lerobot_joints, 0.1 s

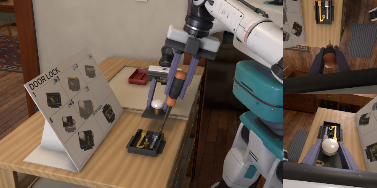R joints 12 72 -37 127 -93 32 -32, 400 -140 89, 37 73 -58, 89 -45 0, 51. L joints 100 41 -76 117 94 -98 150, 425 131 266, 23 -7 -97, -93 29 -24, 29. Torso joints 383. Base. Camera 674 896 610, -18 -90 -40, -98 19 2
{"right_j1.pos": 12.1, "right_j2.pos": 71.7, "right_j3.pos": -36.5, "right_j4.pos": 127.2, "right_j5.pos": -92.9, "right_j6.pos": 32.2, "right_j7.pos": -32.2, "right_grip.pos": 40, "left_j1.pos": 100.4, "left_j2.pos": 40.8, "left_j3.pos": -76.3, "left_j4.pos": 117.2, "left_j5.pos": 94.2, "left_j6.pos": -97.7, "left_j7.pos": 149.9, "left_grip.pos": 22, "t1.pos": 382.9, "forward.pos": 0.0, "left.pos": 0.0, "turn_left.pos": 0.0}

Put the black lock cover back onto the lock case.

{"right_j1.pos": 12.1, "right_j2.pos": 71.9, "right_j3.pos": -36.4, "right_j4.pos": 127.4, "right_j5.pos": -92.7, "right_j6.pos": 32.1, "right_j7.pos": -32.2, "right_grip.pos": 32, "left_j1.pos": 100.4, "left_j2.pos": 40.9, "left_j3.pos": -76.2, "left_j4.pos": 117.3, "left_j5.pos": 94.2, "left_j6.pos": -97.7, "left_j7.pos": 149.9, "left_grip.pos": 1, "t1.pos": 383.1, "forward.pos": 0.0, "left.pos": 0.0, "turn_left.pos": 0.0}
